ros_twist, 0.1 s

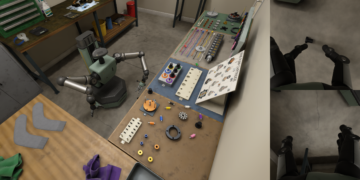R 324 -455 477, 0 0 -100, 0 100 0, 126, tips 0 -75 145, 23 74 147, 0 74 147, -23 74 147. L 403 260 159, -21 -32 -93, -17 94 -28, 40, tips 0 30 145, 23 -103 129, 0 -28 147, -23 -103 129. Base. Camera 1169 -794 1789, -39 48 -78, 82 57 -6

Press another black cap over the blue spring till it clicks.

right_twist: {linear: {x: 0.000, y: 0.000, z: 0.000}, angular: {x: 0.00, y: 0.00, z: 0.00}}
right_gripper: {position: 0.126}
right_thumb: {thumb_x: 0.000, thumb_y: 0.000, thumb_z: 0.000}
right_index: {index_x: 0.000, index_y: 0.000, index_z: 0.000}
right_middle: {middle_x: 0.000, middle_y: 0.000, middle_z: 0.000}
right_ring: {ring_x: 0.000, ring_y: 0.000, ring_z: 0.000}
left_twist: {linear: {x: 0.012, y: -0.029, z: -0.049}, angular: {x: -0.19, y: 0.30, z: 0.66}}
left_gripper: {position: 0.041}
left_thumb: {thumb_x: 0.000, thumb_y: 0.000, thumb_z: 0.000}
left_index: {index_x: 0.000, index_y: 0.000, index_z: 0.000}
left_middle: {middle_x: 0.000, middle_y: 0.000, middle_z: 0.000}
left_ring: {ring_x: 0.000, ring_y: 0.000, ring_z: 0.000}
cmd_vel: {linear: {x: 0.000, y: 0.000}, angular: {z: 0.00}}
